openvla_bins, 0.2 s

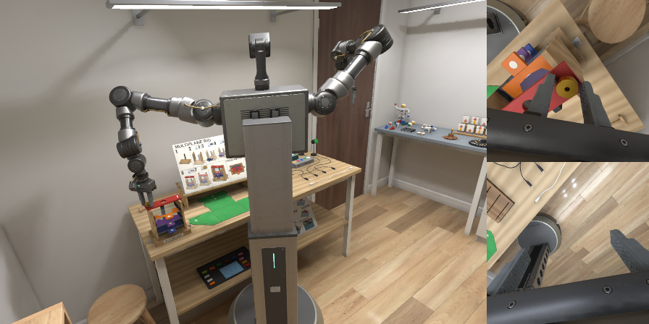R 561 -341 1550, 8 92 37, 100 -7 -3, 110. L -456 197 1296, 8 92 38, -94 -5 33, 35. Base. Camera 840, -8 -92 -37

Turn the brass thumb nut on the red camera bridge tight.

128 128 128 128 128 128 255 128 128 128 121 43 93 82 128 128 128
